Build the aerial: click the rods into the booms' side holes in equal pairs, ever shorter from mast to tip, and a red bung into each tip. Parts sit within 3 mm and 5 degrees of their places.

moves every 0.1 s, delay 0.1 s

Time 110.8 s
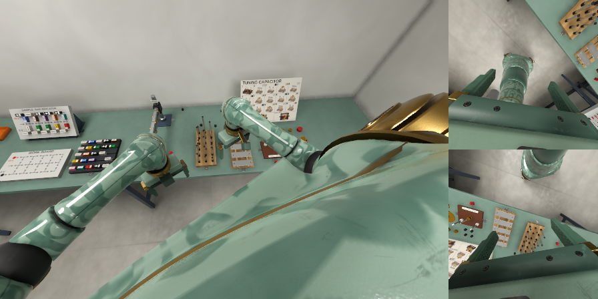C557 R509641342500600500418500443110e568603303 L453638305500600501581500558110e410585247 E464557

hold
B501500499
B503502496
R500500500 L500500500 B505504491
B508506487
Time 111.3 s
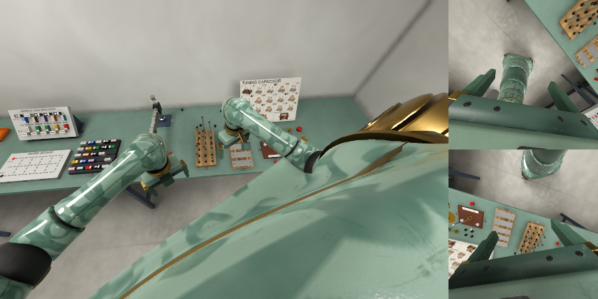C557 R509641342500600500418500443110e568603303 L453638305500600501581500558110e410585247 E464557

B512507483
B515509479
B517510475
B519512471
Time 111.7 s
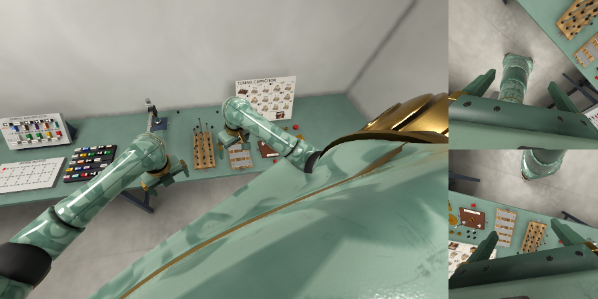C557 R509641342500600500418500443110e568603303 L453638305500600501581500558110e411585246 E464557

B521513468
B524515464
B526516462
B527516460
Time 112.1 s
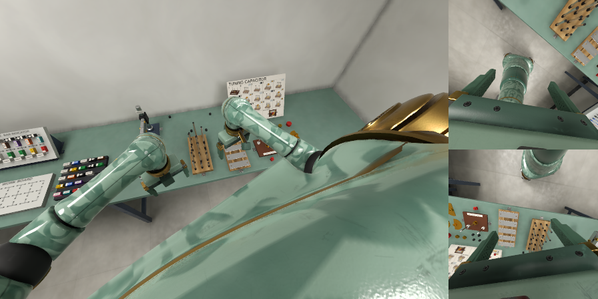C557 R509641343500600500418500443110e568603303 L453638305500600501581500558110e410585247 E464557

B529517457
B531518455
B532519453
B532519452
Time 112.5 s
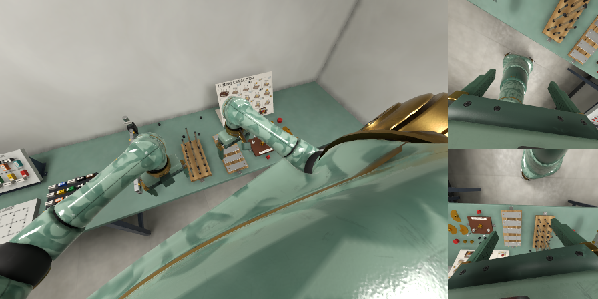C557 R509641342500600500418500443110e568603304 L453638305500600501581500558110e411585245 E464557

B532519452
B533519452
B533520452
B533520451
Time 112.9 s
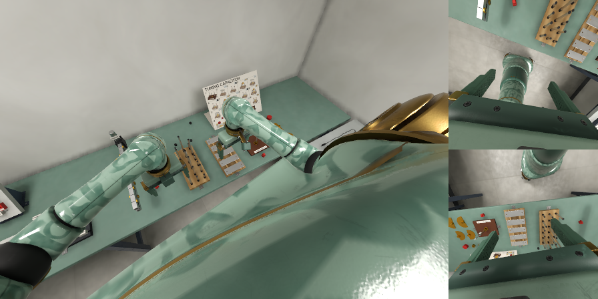C557 R509641343500600500418500443110e569603304 L453638305500600501581500558110e412585245 E464557

B532519453
B531518454
B530518456
B528517458
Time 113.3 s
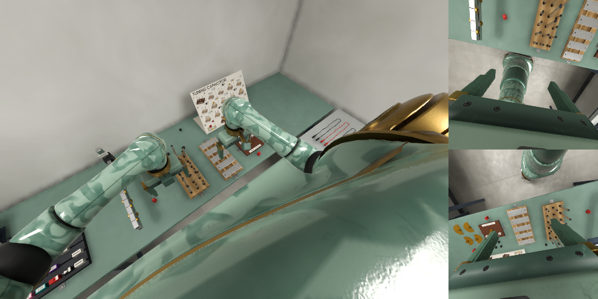C557 R509641342500600500418500443110e569603303 L453638305500600501581500558110e412585245 E464557

B527516460
B525515463
B523514466
B521513469
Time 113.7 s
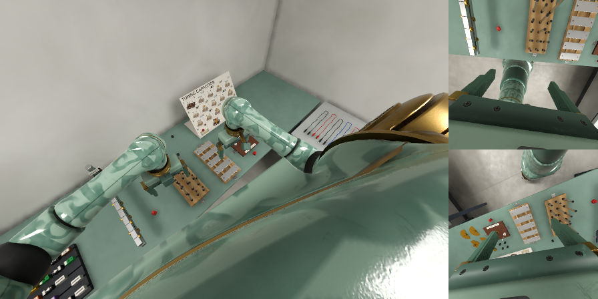C557 R509641342500600500418500443110e568603303 L453638305500600501581500558110e410585247 E464557

B518511473
B515510477
B513508481
B511506484
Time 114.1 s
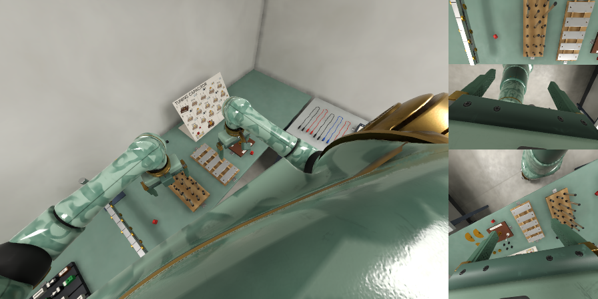C557 R509641342500600500418500443110e568603303 L453638305500600501581500558110e411585246 E464557

B507505489
B504503493
hold
hold
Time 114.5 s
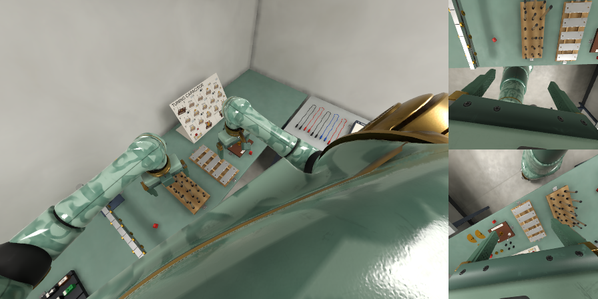C557 R509641342500600500418500443110e568603303 L453638305500600501581500558110e410585246 E464557

hold
hold
hold
E503499
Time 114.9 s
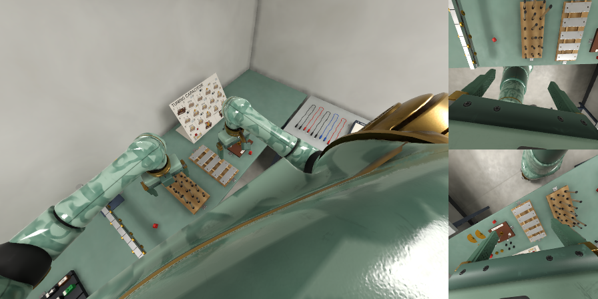C557 R509641342500600500418500443110e568603303 L453638305500600501581500558110e410585247 E464557

E518492
E545481
E579466
E611453
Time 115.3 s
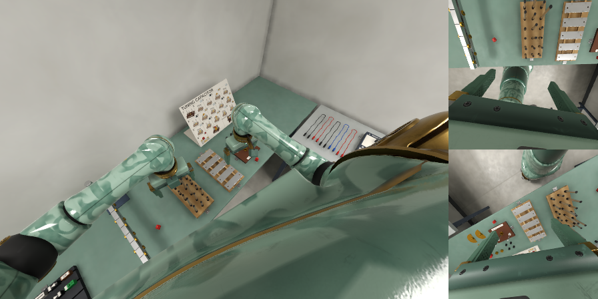C554 R520642340500600500413500451110e575604295 L460639309500600501587500550110e412586255 E470555

E635442
E648437
E648437
E637442
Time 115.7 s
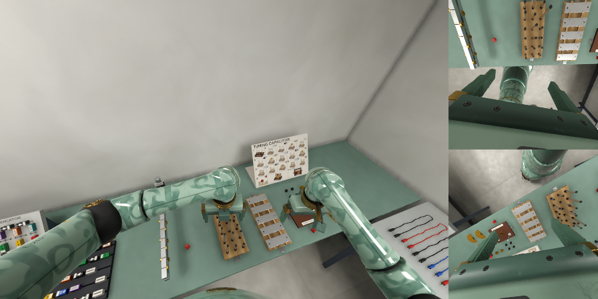C543 R567646316500600500400500497110e595608251 L500642316500600501600500504110e432590290 E498543

E613452
E580466
hold
hold
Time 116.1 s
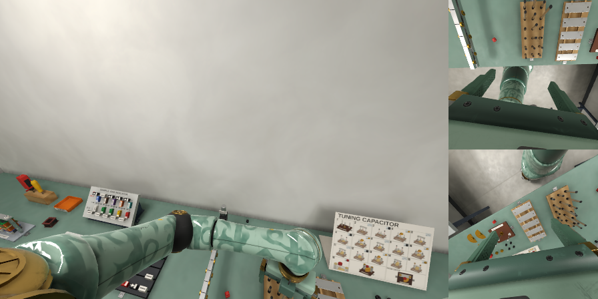C529 R602651266500600500413500550110e591612196 L544647301501600500587500451110e473594315 E529530

hold
hold
hold
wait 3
R500499502
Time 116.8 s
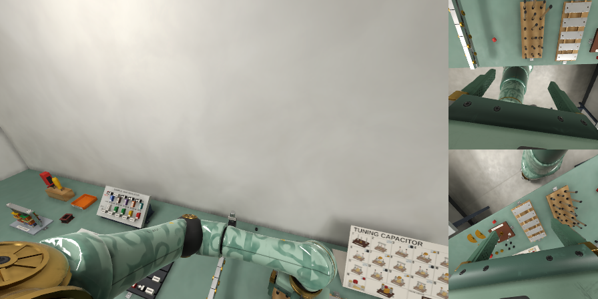C528 R603651261500600500415500553110e590613192 L547648299501600500585500448110e477595315 E531529

R501499506502499499500
R503498511503497498500e503499504
R504497515504496497500e506497506
R506495520506495495500e506497508
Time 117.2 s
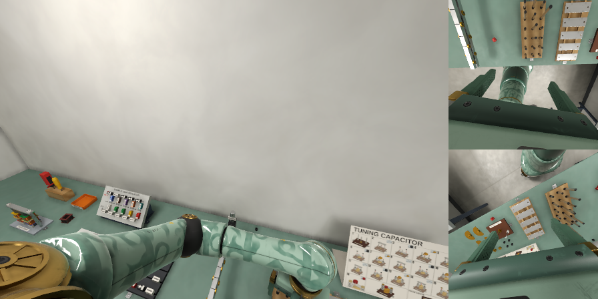C528 R604650265502600503414500551110e590613193 L547647299501600500585500448110e477595315 E531529

R508494526508494494500e506497510
R510492531509492492500e507496512
R512489537511490490500e509494514
R515485543512488488500e510493516
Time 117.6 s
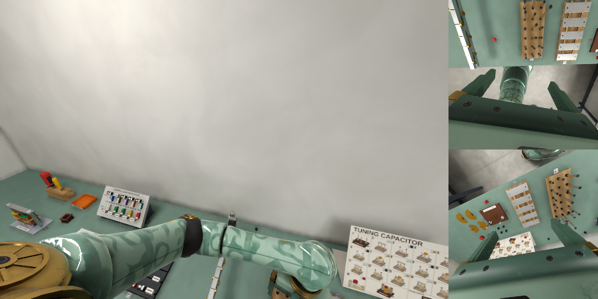C528 R608648276511598515409504542110e593611197 L547647299501600500585500448110e477595316 E531529

R518480548514486485500e511492517
R519475552515484482500e511491517
R520468556516481478500e512489518
R520460558516479474500
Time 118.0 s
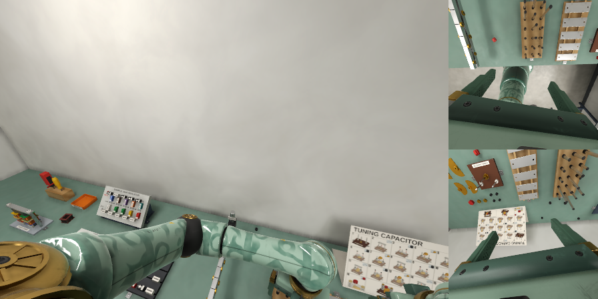C528 R615641294525591534405516527110e598608205 L547647299501600500585500448110e477595315 E531529

R519451561517477469500
R516443562516474465500
R510434561516472460500e514481520
R502427558515471455500e513481519
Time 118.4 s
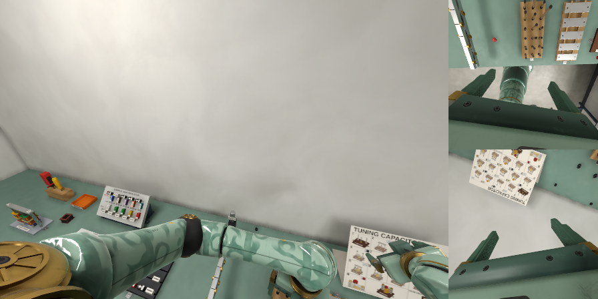C528 R623621320543565563415553503110e604601214 L547648299501600500585500448110e477595315 E531529

R491423554514471450500e513479519
R480420550513470445500e514475519
R468422543511470440500e513473519
R457430535510471437500e513473517
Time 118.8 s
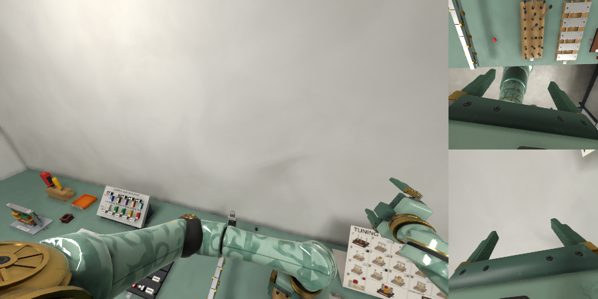C528 R619586345537513592484598493110e609592223 L547648299501600500585500448110e477595315 E531529

R448441527509471434500e512471516
R443455518508472432500e511470515
R441472510507473431500
R442490504506473431500
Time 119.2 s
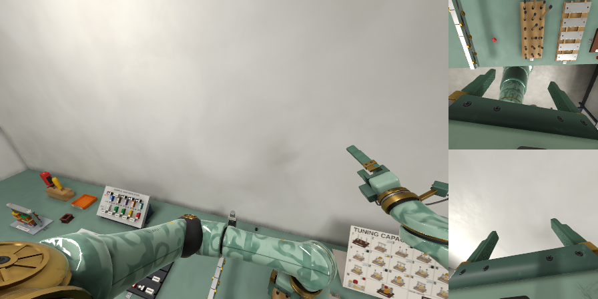C528 R597563356494486599572568514110e614580230 L547648299501600500585500448110e477595315 E531529

R447506499505472432500
R455521494502472435500
R464531491499471439500
R474536488496471442500
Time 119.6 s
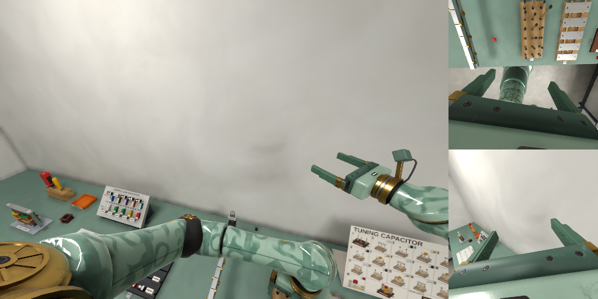C528 R576568356451510587585482550110e617566236 L547648299501600500585500448110e477595315 E531529

R485537486492472445500
R498533485489475450500
R511526484486477452500
R524516483484482456500
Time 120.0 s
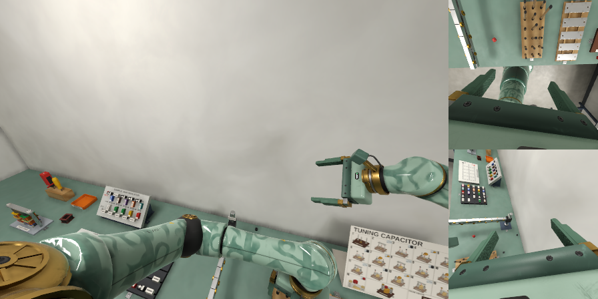C528 R571581351447555565535445576110e615548245 L547648299501600500585500448110e477595315 E531529

R534504483484487459500
R541492483484491462500
R546481482485494464500
R547472482486498467500
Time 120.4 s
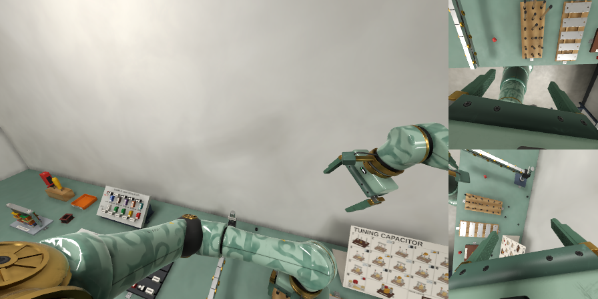C528 R587583343487592536482462591110e607528251 L547648299501600500585500448110e477595315 E531529

R544467483488501471500
R539464484490503475500
R533464485491504479500
R526466486493505483500
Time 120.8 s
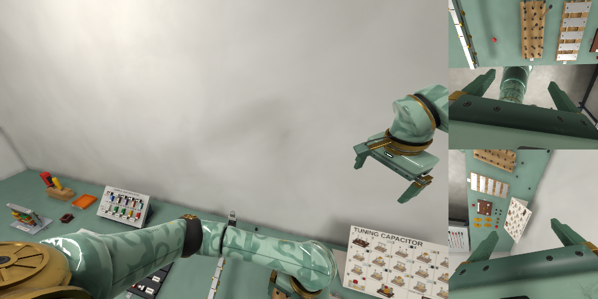C528 R606569336526594520472487595110e598513253 L547648299501600500585500448110e477595315 E531529

R520470488495504486500
R515476490496503489500e492490499
R509483493497503493500
R505491496
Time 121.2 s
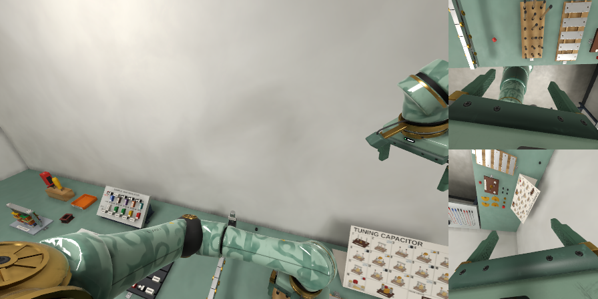C528 R614558331544589512476499597110e593506253 L547648299501600500585500448110e477595315 E531529

R501497498500501499500
R500500499
hold
hold
hold
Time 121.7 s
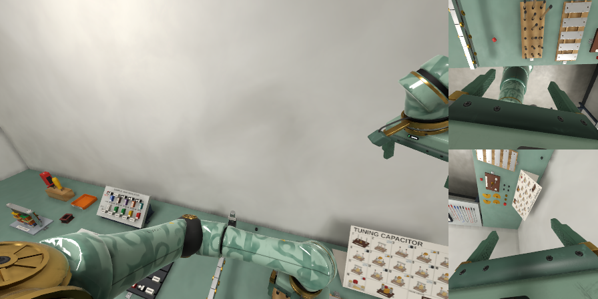C528 R615556331546588511478500597110e592505252 L547648299501600500585500448110e477595315 E531529

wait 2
L501499502501501499500
L504499506502502497500
L507498510503503496500e499495506
L509497514505504494500e499492509
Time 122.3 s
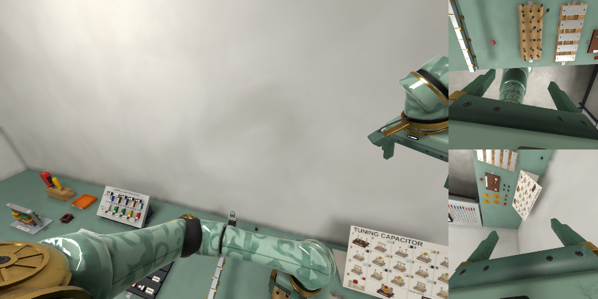C528 R615556331546588511478500597110e592505253 L548647301503600502584498446110e476595316 E531529

L512495518507506492500e497491509
L515493522508508490500e496490510
L517491526509510489500e495488512
L520488529512512487500e494486513
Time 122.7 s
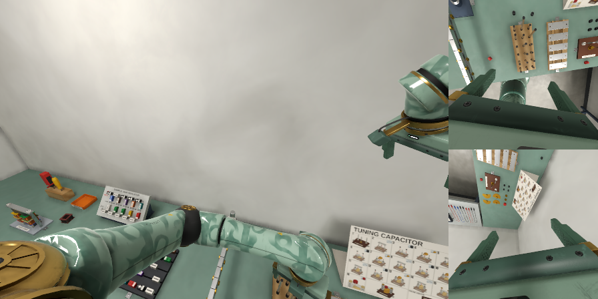C528 R615556331546588511478500597110e592505252 L554645309516598511578495437110e475591319 E531529

L523484532514514486500e494484513
L526478535517518485500e493482514
L527473536520521484500e491481515
L528467535523524484500e490478516
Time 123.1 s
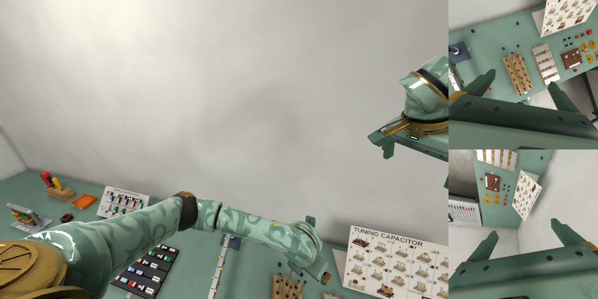C528 R615556331546588511478500597110e592505253 L563639321536590524563495423110e473584325 E531529

L527461533526527484500e489477516
L526454529530530485500e487476515
L523451522533533486500e486475514
L520447515536536488500e485472514
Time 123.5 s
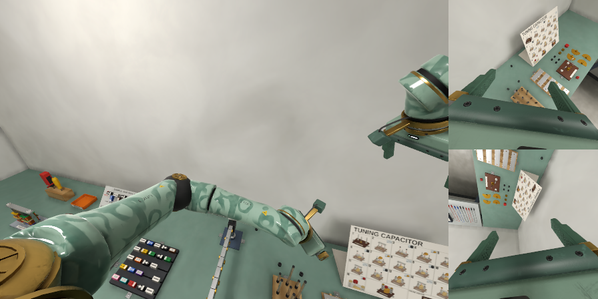C528 R615556331546588511478500597110e592505252 L576620336569564534525523406110e469575331 E531529

L514448507539537490500e483471513
L508450498542539491500e483471511
L501456490544541493500
L493462484547542495500
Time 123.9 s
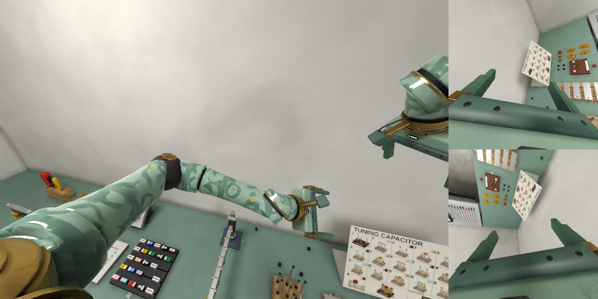C528 R615556331546588511478500597110e592505252 L581599337592536517484572433110e463562337 E531529

L485470481549542496500
L478478481552543497500
L471486485554544499500
L466493492556544501500
